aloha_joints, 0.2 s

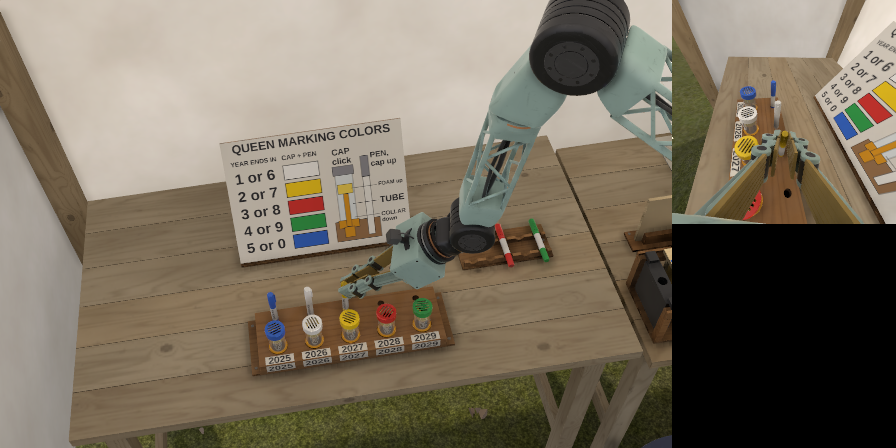R joints 31 54 117 -17 -36 4, 839 -414 130, 68 -21 -70, -29 -96 0, 13. Torso joints 290. Base. Camera 936 572 1540, -5 -64 -77, -99 15 -6
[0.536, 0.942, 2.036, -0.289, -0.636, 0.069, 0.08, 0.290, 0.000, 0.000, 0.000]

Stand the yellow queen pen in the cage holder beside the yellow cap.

[0.539, 0.943, 2.035, -0.303, -0.637, 0.073, 0.13, 0.290, 0.000, 0.000, 0.000]
